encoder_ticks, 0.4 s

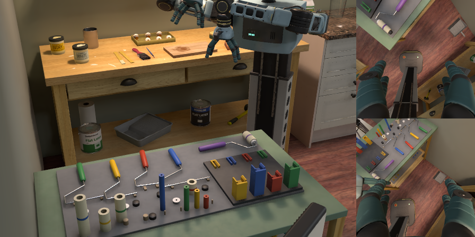R joints 122 75 -74 132 -79 103 -29, 382 -265 451, 53 -2 -85, -5 -100 -1, 112, tips 19 -66 131, 19 66 131, -19 66 131, -19 -66 131. L joints 104 1 -83 82 -77 99 -7, 403 -84 327, 0 0 -100, 0 -100 0, 112, tips 19 66 131, 19 -66 131, -19 -66 131, -19 66 131. Torso joints 758. Base. Camera 2057 583 950, -78 -42 -46, -47 88 -1
3440,2899,1210,3551,1147,3225,1717,112,19,-66,131,19,66,131,-19,66,131,-19,-66,131,3233,2061,1100,2980,1174,3171,1964,112,19,66,131,19,-66,131,-19,-66,131,-19,66,131,758,0,0,2048

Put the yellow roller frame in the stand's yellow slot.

3441,2896,1210,3551,1146,3226,1720,112,19,-66,131,19,66,131,-19,66,131,-19,-66,131,3232,2064,1101,2982,1174,3170,1964,112,19,66,131,19,-66,131,-19,-66,131,-19,66,131,758,-3,-12,2051
